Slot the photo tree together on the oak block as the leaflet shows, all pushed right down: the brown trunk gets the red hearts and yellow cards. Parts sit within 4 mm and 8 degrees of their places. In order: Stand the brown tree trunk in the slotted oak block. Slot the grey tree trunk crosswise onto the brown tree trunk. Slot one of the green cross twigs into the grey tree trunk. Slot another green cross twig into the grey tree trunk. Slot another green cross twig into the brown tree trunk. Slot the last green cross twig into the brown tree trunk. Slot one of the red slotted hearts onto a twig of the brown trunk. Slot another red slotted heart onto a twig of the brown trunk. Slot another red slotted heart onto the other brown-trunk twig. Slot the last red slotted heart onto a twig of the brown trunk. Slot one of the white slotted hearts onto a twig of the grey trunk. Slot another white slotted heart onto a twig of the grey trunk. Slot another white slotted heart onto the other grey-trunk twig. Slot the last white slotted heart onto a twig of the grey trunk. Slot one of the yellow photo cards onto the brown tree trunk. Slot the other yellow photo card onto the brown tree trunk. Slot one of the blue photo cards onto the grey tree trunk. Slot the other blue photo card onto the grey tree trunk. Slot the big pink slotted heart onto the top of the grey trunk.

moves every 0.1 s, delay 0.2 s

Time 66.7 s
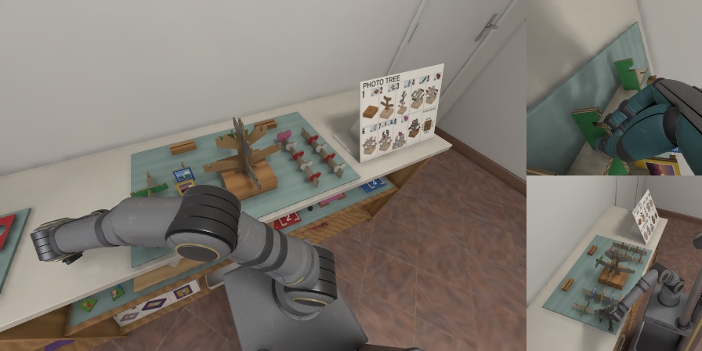C551 R411633314539591517461499592002t513530605i519544606m504546605e480564279 E477551

R502469500
R506462499
R516458497
R527457495
R541458494500499500500
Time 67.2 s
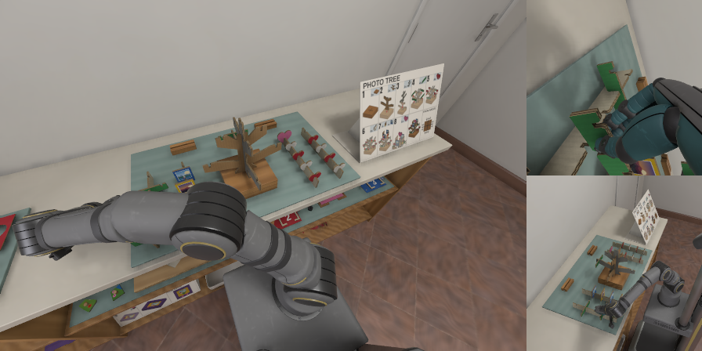C551 R413619313538591517460499592002t512530605i519544606m504546606e484561278 E477551

R552460494
R560465498
R565472504t502509497i499495498m500497498
R568481511
R569488517500500499500
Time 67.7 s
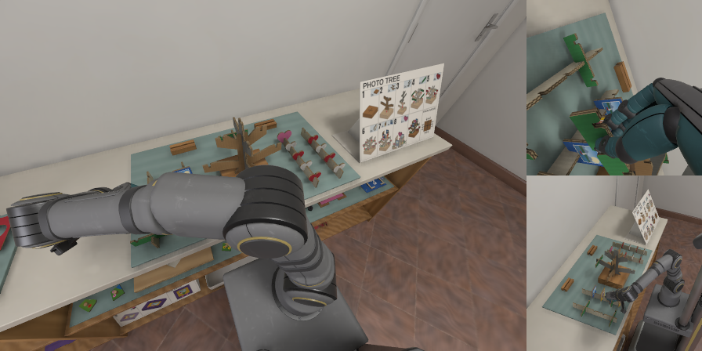C551 R436604312538591518459499591002t513530605i518544606m504546605e506549275 E477551

R569493521
R569495523
R569495524500500500500
R568495524
R566493527e555515486
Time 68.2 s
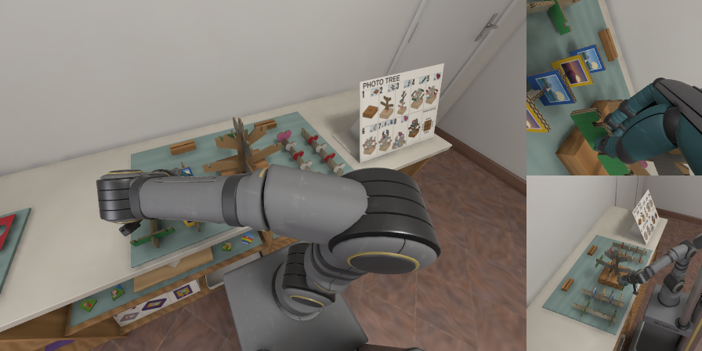C551 R465601320537591518459499591002t513531605i518545606m504546605e533547269 E477551

R562492529
R554495529
R543500525500500499500
R528509517
R514514510
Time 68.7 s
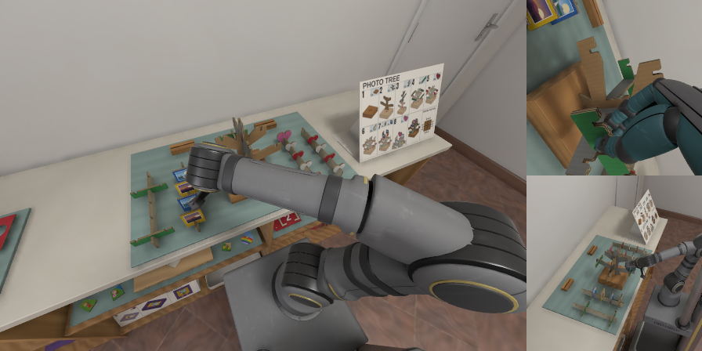C551 R487599330537591518459499591002t513531605i518545606m504546605e553554263 E477551

R505513504
R501507502
hold
hold
hold
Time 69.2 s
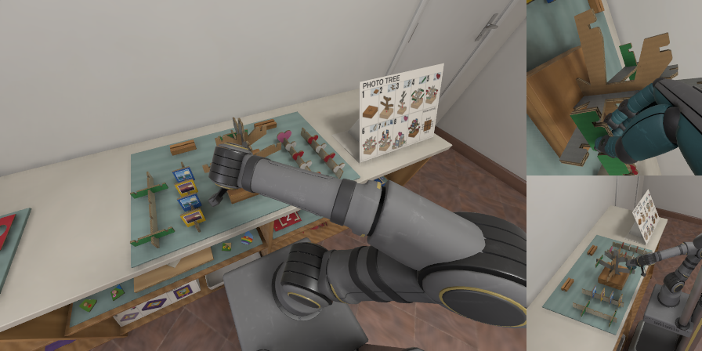C551 R491603332538591518459499591002t513531605i518545606m504546605e554555262 E477551

hold
R499500501
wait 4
R500501500502500502500
R500501499504501505500
R500502499506502507500
R500502499506502507500
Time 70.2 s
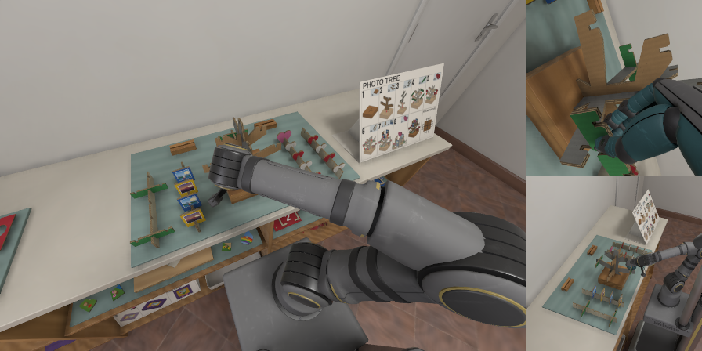C551 R490603332535591521459495591002t513531605i518545606m504546605e555555261 E477551

R500504500504502505500
R500506500
R501507501
R501507501
R500507501
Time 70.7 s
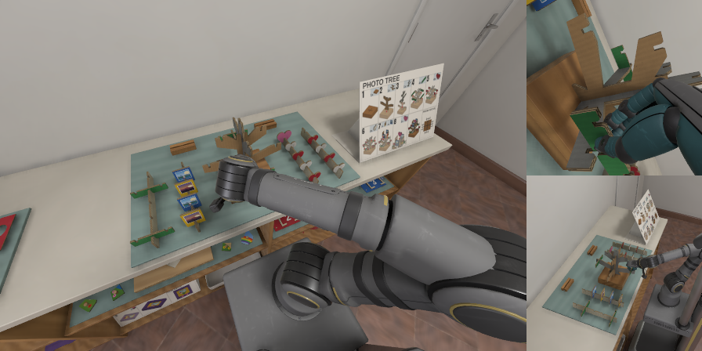C551 R490605332531592524462489592002t513531605i518545606m504546605e557557259 E477551

R500507501e500499503
R500507501e500499503
R500507501e500499503
R500507501
R500507501
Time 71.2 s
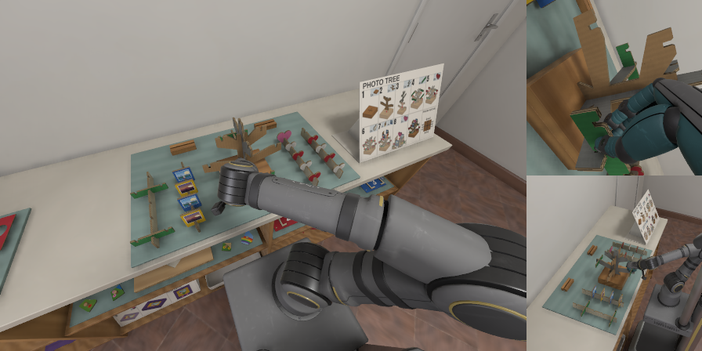C551 R490609332531592524462489592002t513531605i518545606m504546605e557556260 E477551

R500507501
R501507501
R500505501t502508498
R500503501
R500501501
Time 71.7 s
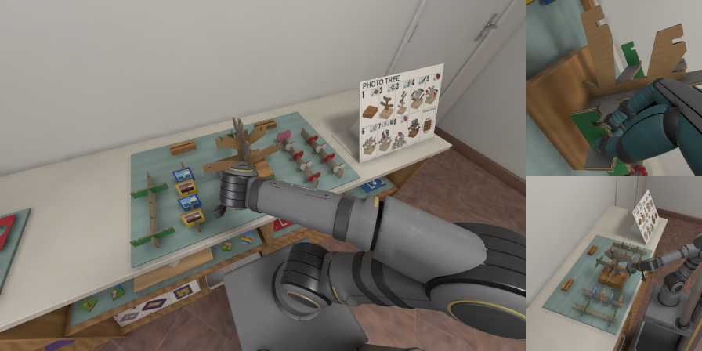C551 R491611332531592524461489592002t513531605i518545606m504546605e556556260 E477551

hold
hold
Rt501506499i499496499m500499500
Rt500502500i500499500
Rt500499500i500501500m500501500
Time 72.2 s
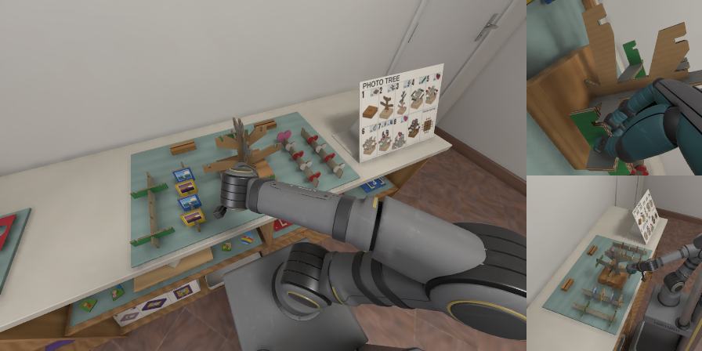C551 R491611332531592524461489592003t513530605i518545606m504546605e556556260 E477551

Rt500499500i500501500m500501500
Rt500498499i500502499m500502499
Rt500497500i500503500m500503500
Rt500494499i500508499m500507500
Rt500495500i500508500
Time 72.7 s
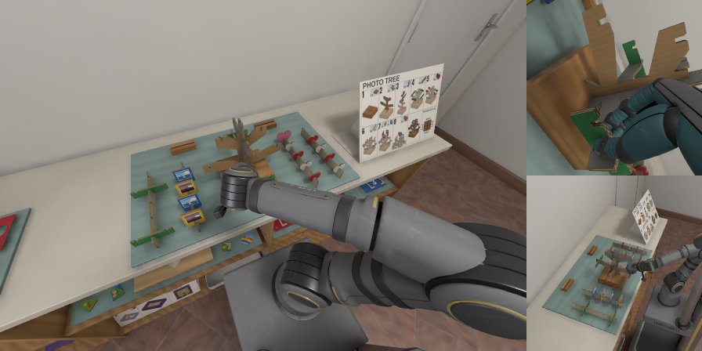C551 R491611332531592524461489592007t513528605i518547606m504548605e556556260 E477551

Rt500498499
hold
Rt500501500
hold
hold
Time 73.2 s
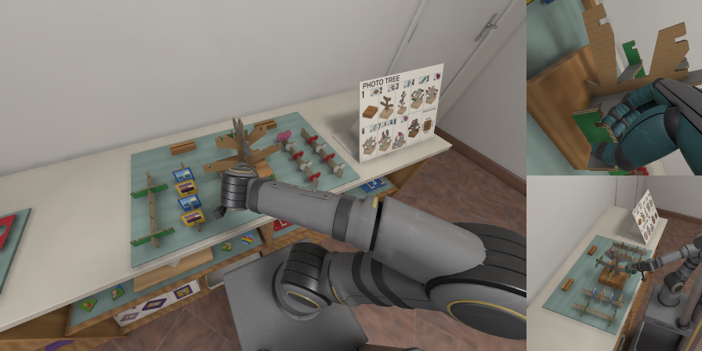C551 R491611332531592524461489592017t513524604i518555606m504554605e556556260 E477551

Ri499499499
hold
hold
hold
hold
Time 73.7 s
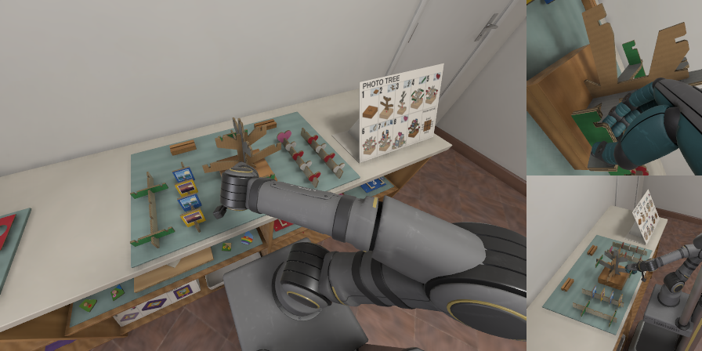C551 R491611332531592524461489592017t513525605i517554605m504554605e556556260 E477551

R500492501i500500501
R499484501
R496475500499500501500
R490472498498500502500
R478480493497500505500
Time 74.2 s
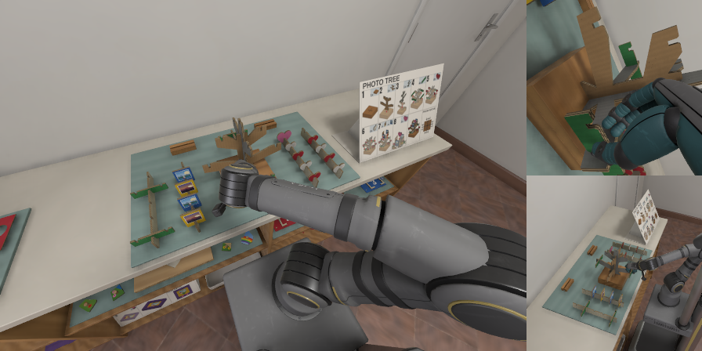C551 R490607332530592524461489592017t513525605i517554606m504554605e556556260 E477551

R465492489495499509500
R454505485493499512500
R447512483491499514500e476487516
R444515481490499514500e472486517
R443516479490499514500e470487516
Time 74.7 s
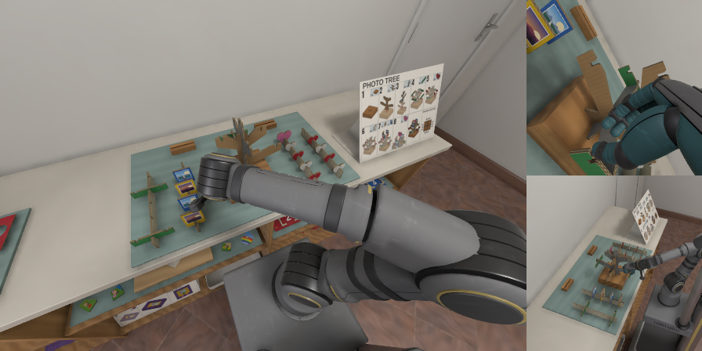C551 R473605326516597516462492592017t513525605i517554606m504554605e550552264 E477551

R443516477491499514500e468489513
R443517477491499513500
R444517476492499513500
R445519475492499512500
R447521474492498512500
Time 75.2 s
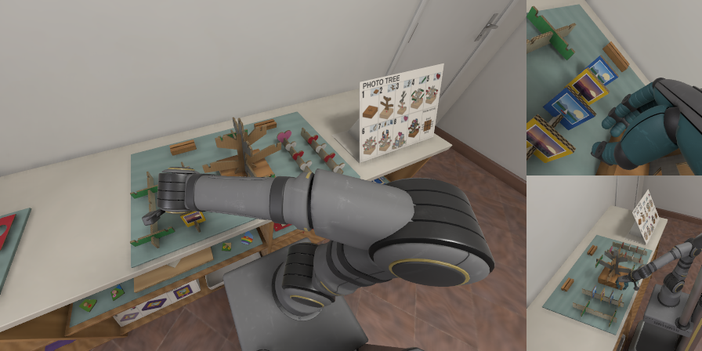C551 R448612316498600503462496593017t513525605i517554606m504554605e536548270 E477551

R449523473492498512500
R455526476493498511500
R463527479494499509500
R476526487
R488522493
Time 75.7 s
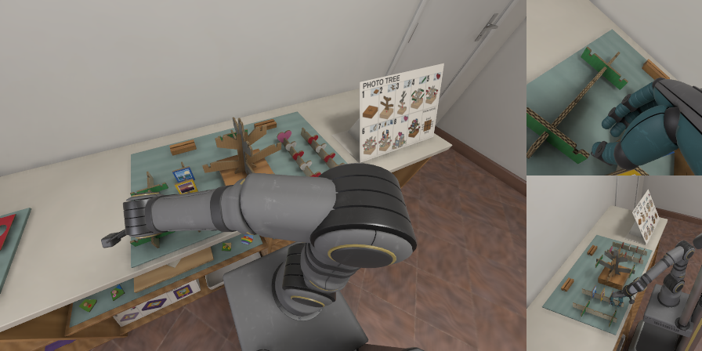C551 R429621306484598494461500592017t513525605i517554606m504554605e521546273 E477551

R497514498
hold
hold
hold
hold
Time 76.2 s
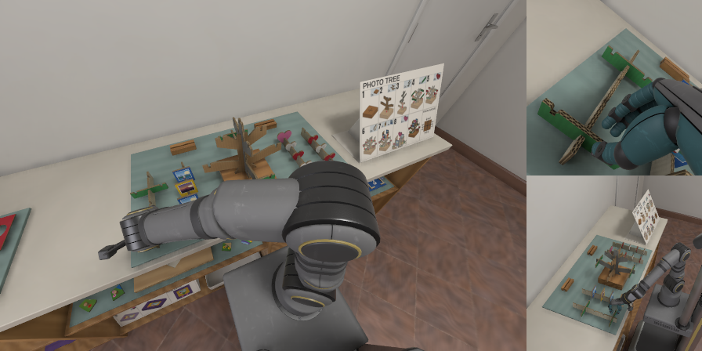C551 R425627303482598492461500592017t513525605i517554606m504554605e517547274 E477551

hold
R501499502
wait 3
R500505501
R500511502
R500516502
R500515501
R501510501
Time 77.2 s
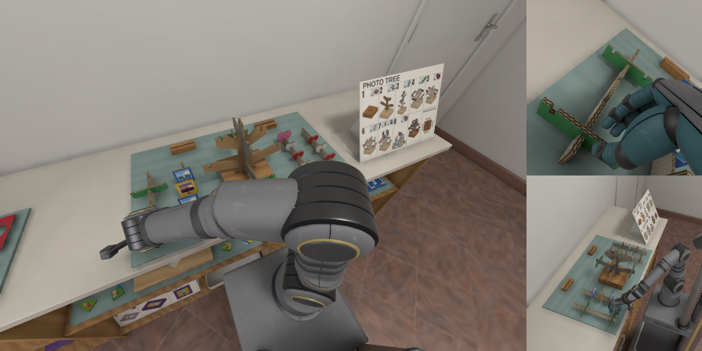C551 R425629304482598492461500592017t513525605i517554606m504554605e515547274 E477551

R501505501
R501501501
Rt500503500i500496500m500498500
Rt500505500i500493500m500495500
Rt500505500
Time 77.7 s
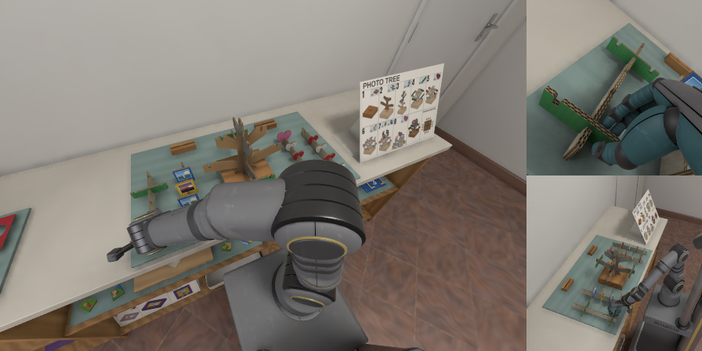C551 R426633304482598492461500592016t513525605i517554606m504554605e514547274 E477551

Rt500505500i500493499m500495500
Rt500505500i500493499m500495500
Rt500505500m500495500
Rt500500499i500499500m500495500
Rt500503499i500497499m499500500
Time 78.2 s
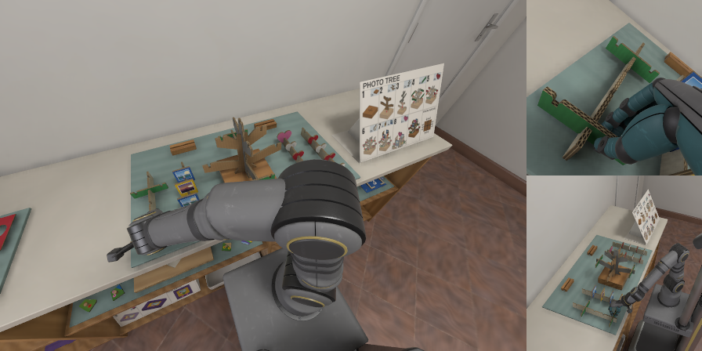C551 R425633304482598492461500592004t513530605i517546606m504547605e514547274 E477551

Rt500508497i500495498m500499499
Rt501511497i500493498
hold
Rm500498499
Ri499493497
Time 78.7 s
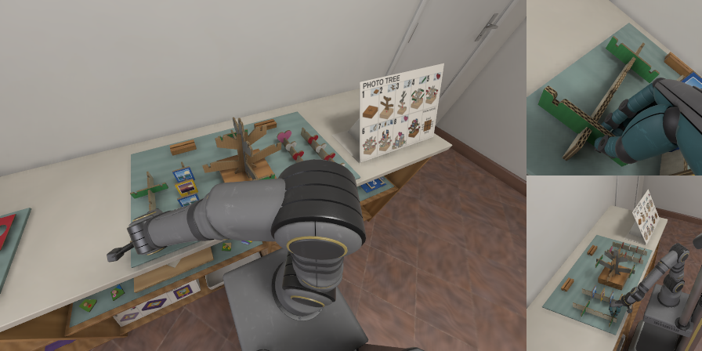C551 R425633304482598492461500592002t513531605i518545606m504546605e514547274 E477551

Rt500508498
hold
hold
R500491501
R500482501
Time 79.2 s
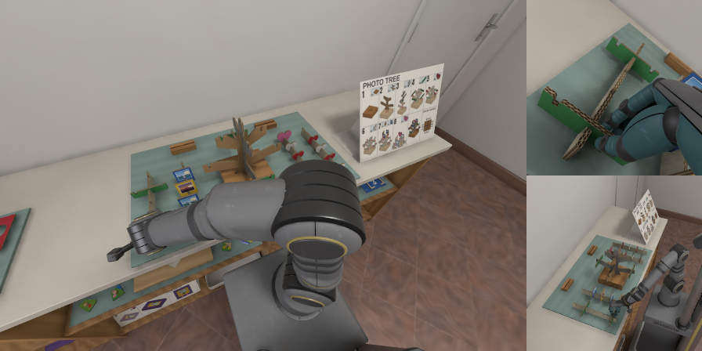C551 R425633304482598492461500592002t513531605i518545606m504546605e514547274 E477551

R501470501
R503464502500501500500
R506461505500505500500
R511463508500510500500
R516466512500516500500
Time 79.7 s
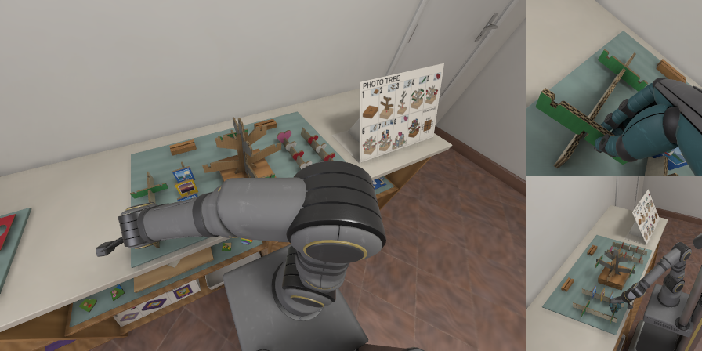C551 R426621304481598492462500593002t512531605i518545606m504546605e519546273 E477551

R519470514500520500500
R518475515500523500500
R516481514500523500500
R512487513500523500500
R509491512500523500500t502509497
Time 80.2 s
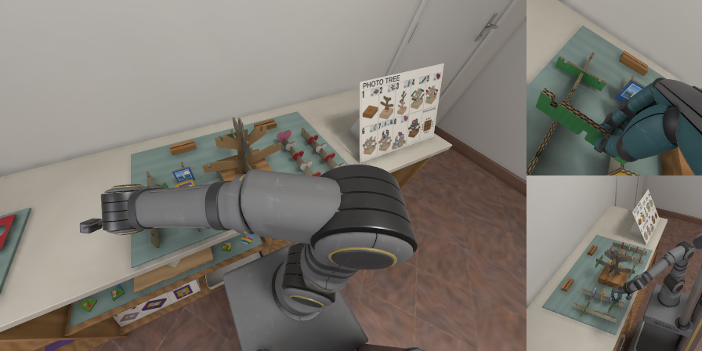C551 R433608310479598498493500600002t512531605i518545606m504546605e523546272 E477551

R508494512500524499500
R508495512500524499500
R508495511500523500500
R507495511500523500500
R507494511500523500500
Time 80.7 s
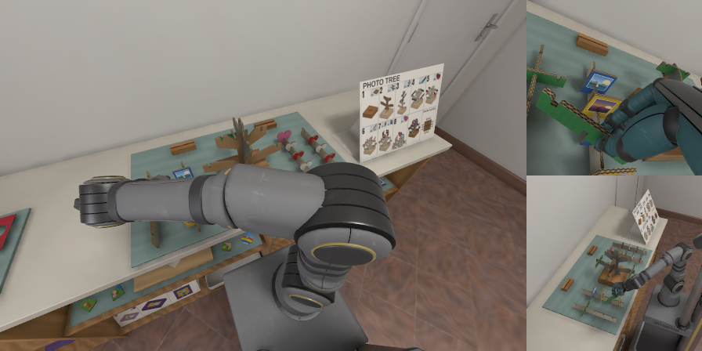C551 R437606315480598505527500596002t513531605i518545606m504546605e518547273 E477551

R507494512500524499500
R508494512500524500500
R509495513500523500500
R512494516500523500500
R516492521500523500500
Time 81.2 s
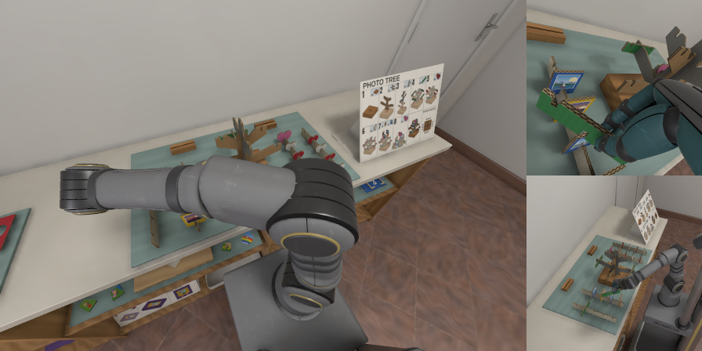C551 R440604320483598511556500583002t513531605i518545606m504546605e512548276 E477551

R522491529500523500500
R528490536500523500500
R533489542500523499500
R535489545500523499500
R533494542500520499500
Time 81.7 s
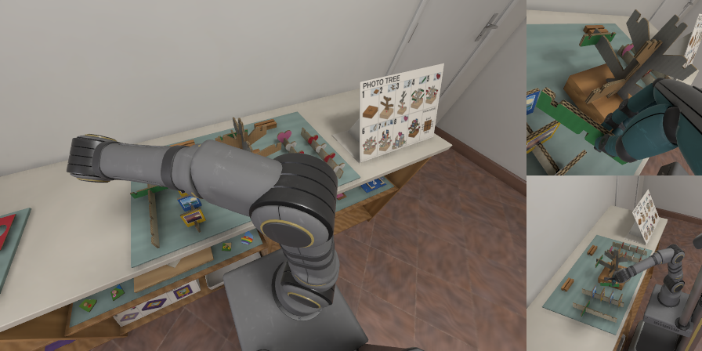C551 R451599334489598516582500557002t513531605i518545606m504546605e509548279 E477551

R528501535500516500500
R518509522501510500500
R510514512
R504513505
hold
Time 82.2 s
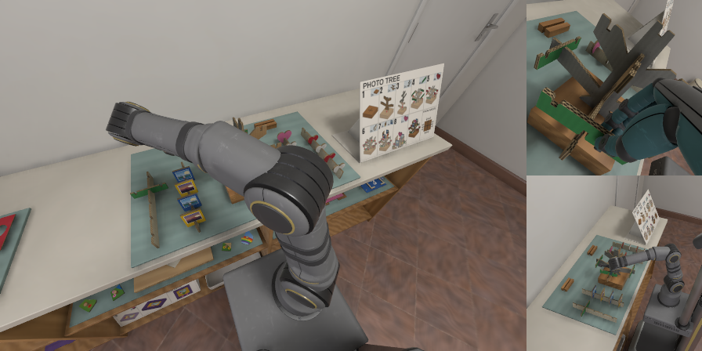C551 R460601345492598519591499541002t513531605i518545606m504546605e507549282 E477551

hold
R500500500
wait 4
R500500500
Rm500497498
hold
hold
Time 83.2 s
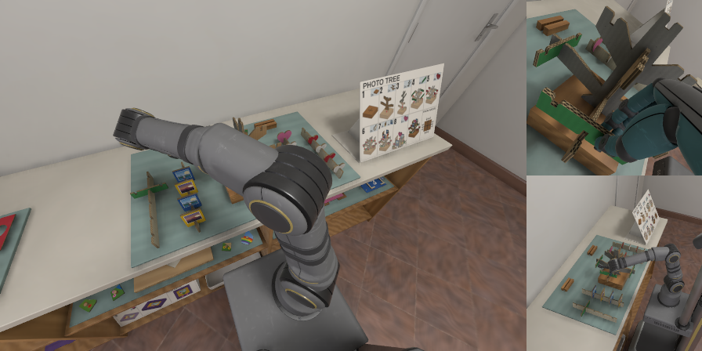C551 R460603345492598519591499541002t513531605i518545606m504546605e507549282 E477551

R501500501499501500500
R502502500499503501500
R502503499498506501500
R502505499
R501506500
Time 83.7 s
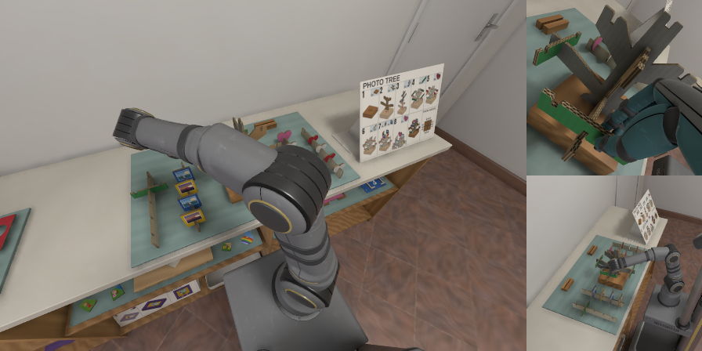C551 R460603345492598518592500539002t513531605i518545606m503546605e507549283 E477551

R501507500
R501507501
R501507501
R501507501
R500507501
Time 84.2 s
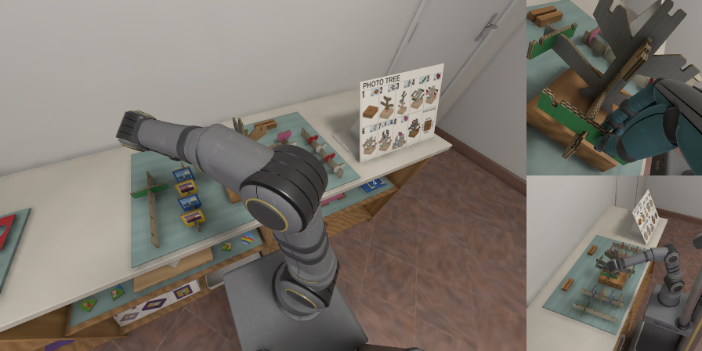C551 R460606344493598517593501536002t513531605i518545606m503546605e506550283 E477551

R500507500
R500507500
R501507501
R501507501
R501506502
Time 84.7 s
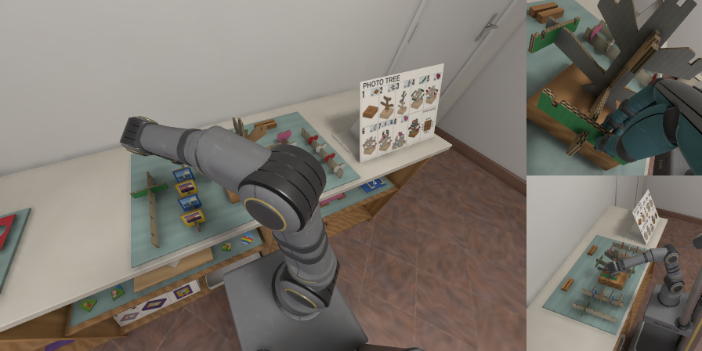C551 R460609344493598517593501536002t513531605i518545606m503546605e506550283 E477551

R501505501
hold
hold
hold
Rt501507498i499495498m500498499
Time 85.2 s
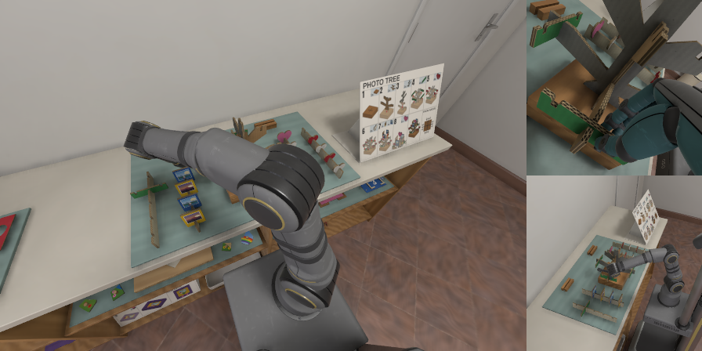C551 R460611345493598517593501536002t513531605i518545606m503546605e505550283 E477551

Rt500502500i500498500m500499500
Rt500499500i500501500m500501500
Rt500499500i500501500
Rt500498500i500503500m500502500
Rt500498500i500503500m500503500
Rt500495500i500507500m500506500
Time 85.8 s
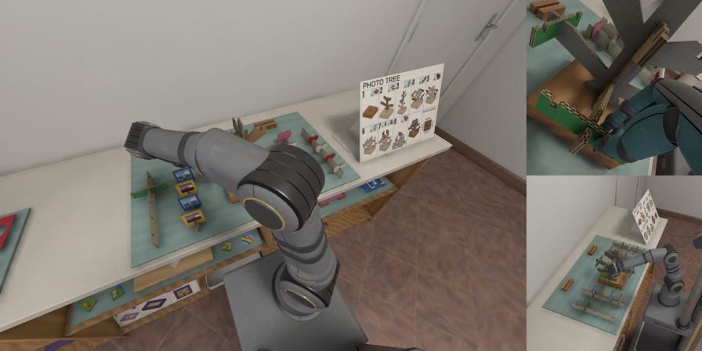C551 R460611345493598517593501536005t513529605i518546606m503547605e505550283 E477551

Rt500496499i500507499
Rm500504500
hold
hold
hold
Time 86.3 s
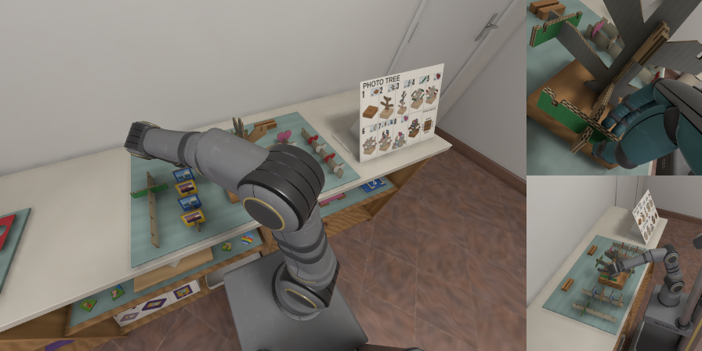C551 R460611345493598517593501536016t512525604i518554605m503553605e505550283 E477551

hold
hold
hold
hold
R500499501
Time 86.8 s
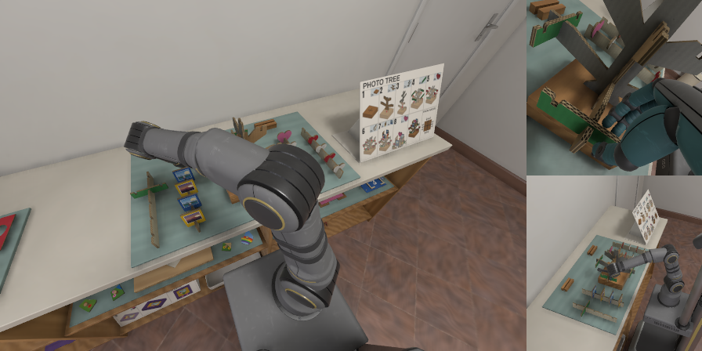C551 R460611345493598517593501536017t513524604i518554605m503554605e505550283 E477551

R500492501
R500483500
R495471497499498500500
R488465493499495500500
R475470485497489499500
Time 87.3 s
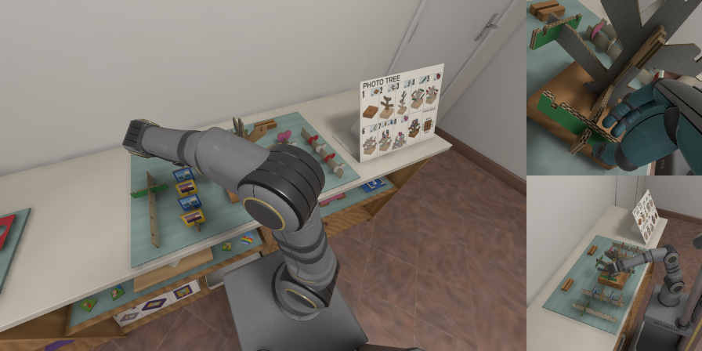C551 R460607344492598517593501536017t513524604i518554605m503554605e506550283 E477551

R465480480496484498500
R462492481495480497500
R466499487495478496500
R473504495495477496500
R479506500495477496500
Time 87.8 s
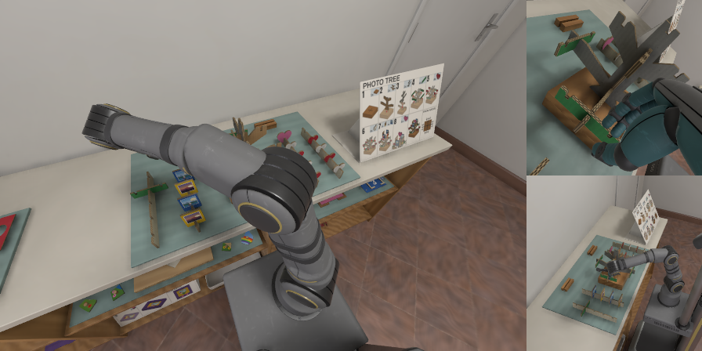C551 R448599338492599511585501553017t513524604i518554605m503554605e501551283 E477551

R482507502496478496500
R483508503496478496500
R482508503496477496500
R482508503496477495500
R482508502497477495500
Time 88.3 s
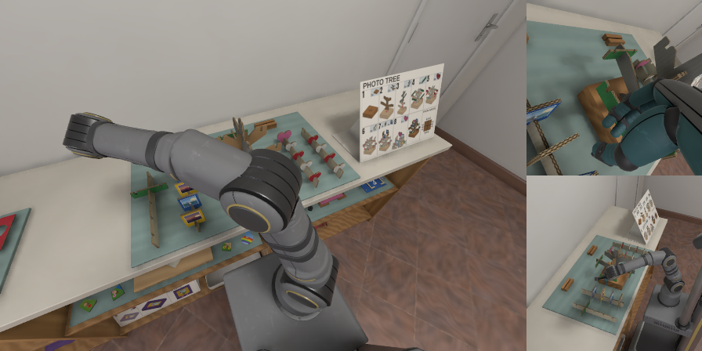C551 R438602337497600502560500580017t513524604i518554605m503554605e499553284 E477551

R482508502497478495500e493503499
R482508502498478495500
R482508503498477494500
R482508503499477494500
R482508502499477494500
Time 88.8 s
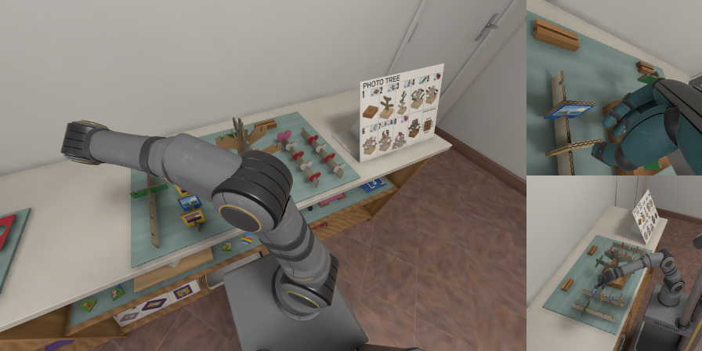C551 R430605338506600498530500595017t513524604i518554605m503554605e496554284 E477551

R480509502499478494500
R478510502500478494500
R471514502500477494500
R465516502501477495500
R457521502501477494500
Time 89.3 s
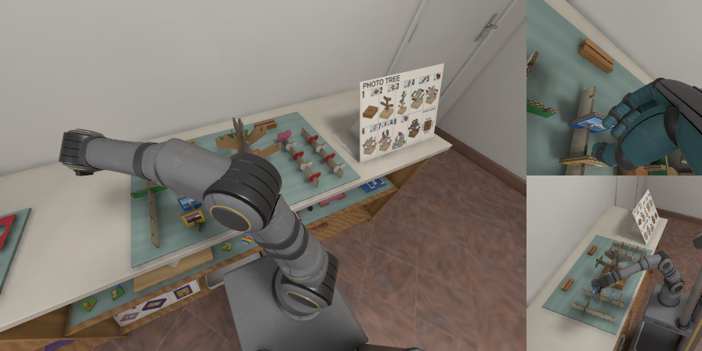C551 R421610339516599501497500600017t513524604i518554605m503554605e491557286 E477551

R453525502501478494500
R453528502501480495500
R459529502501483496500
R472527502501488498500
R485523501
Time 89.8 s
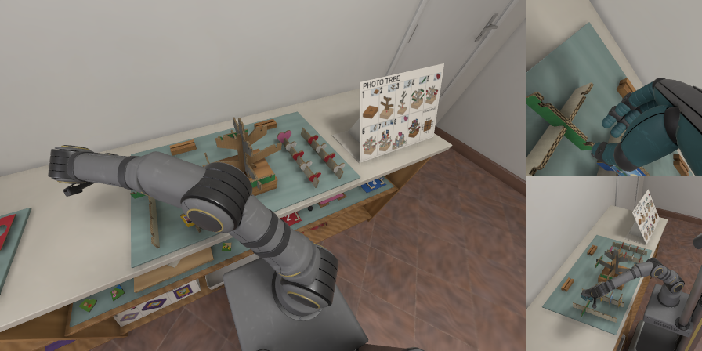C551 R404619339523597507468501595017t513524604i518554605m503554605e479568290 E477551

R495515501
hold
hold
hold
hold
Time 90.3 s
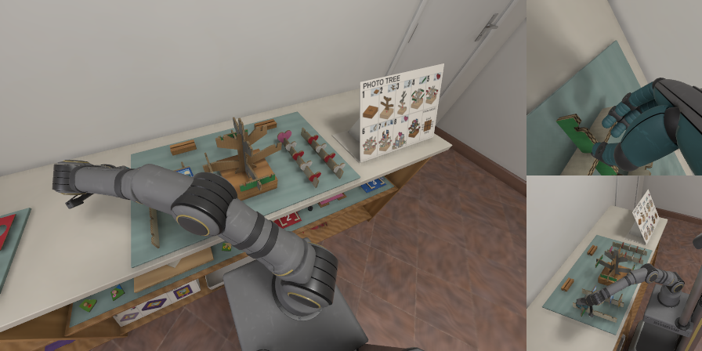C551 R399627340524597510461500592017t513524604i518554605m503554605e476572291 E477551

hold
R502506500
R502512500
R502516501
R501515501
R502511501
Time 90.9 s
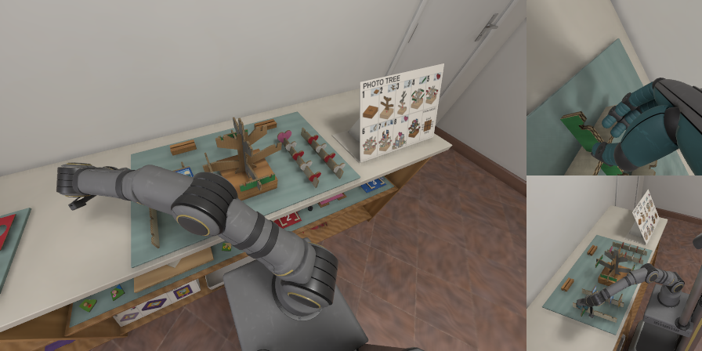C551 R399630340524597510461500592017t513524604i518554605m503554605e476572291 E477551

hold
hold
Rt500503500i500498500m500498500
Rt500505500i500496500m500496500
Rm500496500
Rt500504500i500496500m500495500
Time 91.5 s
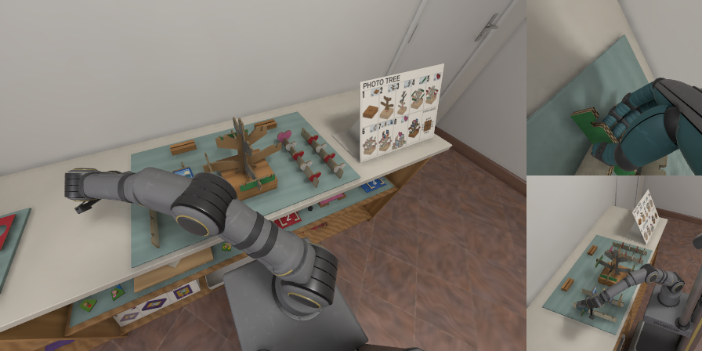C551 R399633340524597510461500592015t513525604i518554605m503553605e475572291 E477551

Rt500504500i500496500m500495500
Rt500504500i500496500m500495500
Rt500504500i500495500m500495500
Rt500499500i500495500m501500500
Rt500502499i500499499m500499499
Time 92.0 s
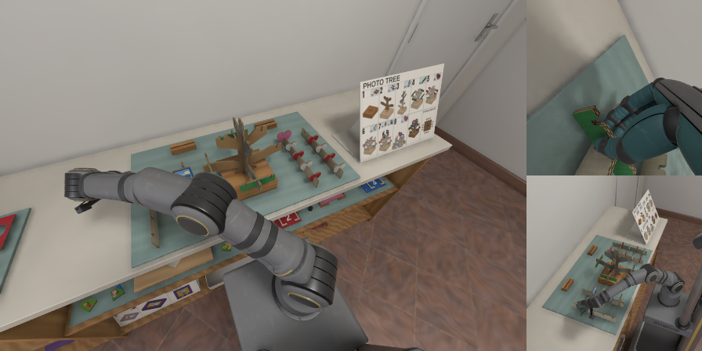C551 R399633340524597510461500592004t513531605i518547605m503546606e475572291 E477551

Rt501507497i499498498m500498498
Rt501509497
Ri500497499
Rm500497499
Rt500506499i500496499
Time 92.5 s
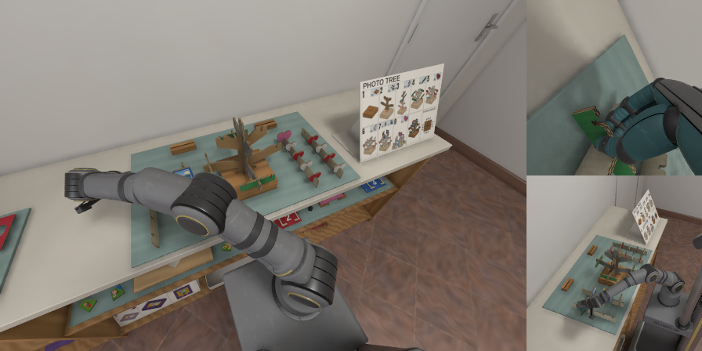C551 R399633340524597510461500592002t513532604i517547605m503547605e475572291 E477551

hold
hold
R500491500
R500482500
R501471501500499500500
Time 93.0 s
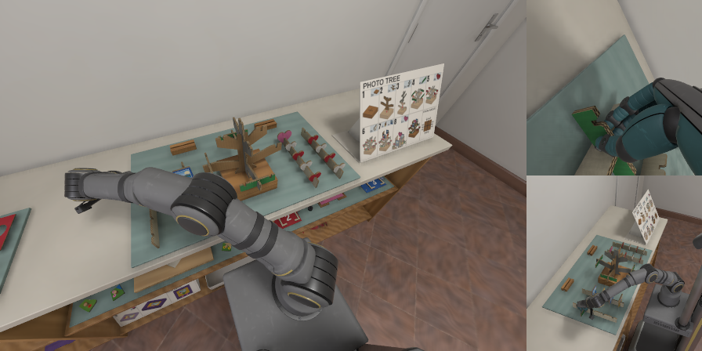C551 R399633340524597510461500592002t513532605i518547605m503546605e475572291 E477551

R503463502500498500500
R508458505500495500500
R514454508500491500500
R523451513500485500500
R530447518500481500500
